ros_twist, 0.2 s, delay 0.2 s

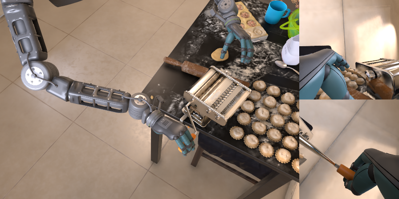R 772 -92 78, 77 10 -64, 63 10 77, 0, tips 15 44 121, 21 52 125, 5 42 119, -12 45 120. L 611 293 110, 42 -62 -66, -85 -1 -53, 91, tips 15 6 124, 20 -100 125, 4 -99 125, -12 -100 122. Base. Camera 940 -398 886, -42 34 -84, 63 78 0

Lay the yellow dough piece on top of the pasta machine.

right_twist: {linear: {x: -0.001, y: 0.001, z: 0.004}, angular: {x: 0.00, y: 0.00, z: 0.00}}
right_gripper: {position: 0.000}
right_thumb: {thumb_x: -0.006, thumb_y: -0.108, thumb_z: 0.056}
right_index: {index_x: 0.012, index_y: 0.110, index_z: 0.062}
right_middle: {middle_x: 0.000, middle_y: 0.022, middle_z: 0.013}
right_ring: {ring_x: -0.004, ring_y: 0.017, ring_z: 0.005}
left_twist: {linear: {x: -0.028, y: 0.021, z: -0.008}, angular: {x: 0.12, y: 0.12, z: 0.06}}
left_gripper: {position: 0.091}
left_thumb: {thumb_x: 0.000, thumb_y: 0.000, thumb_z: 0.000}
left_index: {index_x: 0.000, index_y: 0.000, index_z: 0.000}
left_middle: {middle_x: 0.000, middle_y: 0.000, middle_z: 0.000}
left_ring: {ring_x: 0.000, ring_y: 0.000, ring_z: 0.000}
cmd_vel: {linear: {x: 0.000, y: 0.000}, angular: {z: 0.00}}
